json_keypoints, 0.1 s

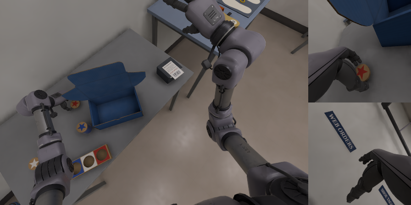R 574 -215 472, 85 20 -48, 34 48 81, 96, tips 15 -12 123, 26 105 124, 5 106 125, -16 106 122, -40 102 103. L 626 343 24, 0 0 -100, -70 71 0, 63, tips 15 -8 125, 24 -86 126, 5 -86 125, -11 -40 66, -27 -38 59. Base. Camera 213 -18 758, 34 -11 -93, -31 -95 0
{"right": {"points": [471.0, -238.4, 529.8, 553.6, -242.7, 425.3, 593.6, -187.1, 518.9], "thumb": [15.0, -12.1, 123.1], "index": [25.9, 105.4, 124.4], "middle": [5.0, 106.3, 125.3], "ring": [-16.1, 106.2, 121.7], "little": [-39.7, 102.0, 103.2]}, "left": {"points": [626.5, 343.8, 144.3, 596.9, 373.0, 24.4, 654.9, 313.8, 24.3], "thumb": [14.9, -8.3, 124.5], "index": [24.1, -86.3, 125.6], "middle": [5.0, -86.1, 125.4], "ring": [-11.3, -40.1, 66.1], "little": [-27.1, -37.8, 59.1]}, "base": [0.0, 0.0, 0.000]}

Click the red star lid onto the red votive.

{"right": {"points": [471.2, -238.3, 529.9, 553.8, -242.6, 425.4, 593.8, -187.0, 519.1]}, "left": {"points": [626.7, 343.4, 138.3, 600.4, 369.8, 18.3, 652.5, 316.7, 18.2], "thumb": [14.9, -12.5, 124.5], "index": [24.1, -82.2, 125.6], "middle": [5.0, -80.7, 125.2], "ring": [-11.3, -40.1, 66.0], "little": [-27.3, -37.3, 59.5]}}
